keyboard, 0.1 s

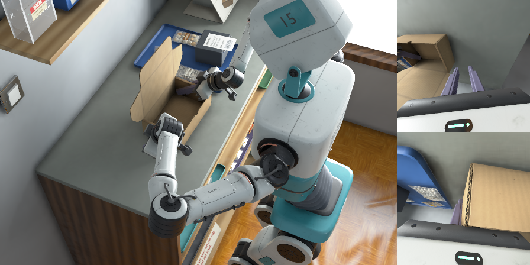R -81 1425 1385, -71 60 36, -46 0 -89, 9. L -172 1324 1057, -31 81 49, -43 34 -84, 30. Base. Camera 2309, -1 77 64, 100 1 0

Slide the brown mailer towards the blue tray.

R> f3 x9
